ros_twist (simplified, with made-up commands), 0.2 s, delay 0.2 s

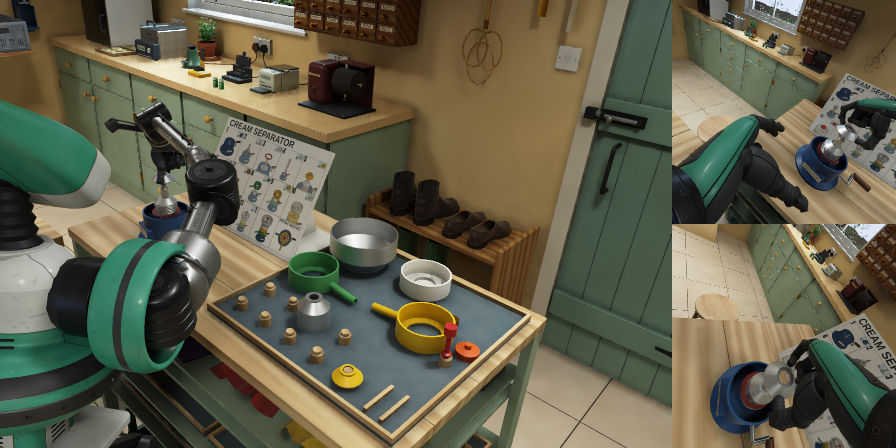R 679 65 169, -1 0 -100, 98 21 -1, 31, tips 16 16 109, 15 80 109, 6 44 63, -10 43 56, -22 42 51. L 577 243 171, 25 -78 -57, -95 -31 1, 96, tips 15 12 123, 23 -106 124, 6 -106 125, -10 -40 66, -21 -39 60. Base. Camera -562 -569 738, 88 13 -45, 17 -98 5

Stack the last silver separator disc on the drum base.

right_twist: {linear: {x: 0.000, y: 0.000, z: 0.000}, angular: {x: 0.00, y: 0.00, z: 0.00}}
right_gripper: {position: 0.016}
right_thumb: {thumb_x: 0.000, thumb_y: 0.000, thumb_z: 0.000}
right_index: {index_x: 0.000, index_y: 0.000, index_z: 0.000}
right_middle: {middle_x: 0.000, middle_y: 0.000, middle_z: 0.000}
right_ring: {ring_x: 0.000, ring_y: 0.000, ring_z: 0.000}
right_little: {little_x: 0.000, little_y: 0.000, little_z: 0.000}
left_twist: {linear: {x: 0.000, y: 0.000, z: 0.000}, angular: {x: 0.00, y: 0.00, z: 0.00}}
left_gripper: {position: 0.096}
left_thumb: {thumb_x: 0.000, thumb_y: 0.000, thumb_z: 0.000}
left_index: {index_x: 0.000, index_y: 0.000, index_z: 0.000}
left_middle: {middle_x: 0.000, middle_y: 0.000, middle_z: 0.000}
left_ring: {ring_x: 0.000, ring_y: 0.000, ring_z: 0.000}
left_little: {little_x: 0.000, little_y: 0.000, little_z: 0.000}
cmd_vel: {linear: {x: 0.000, y: 0.000}, angular: {z: 0.00}}
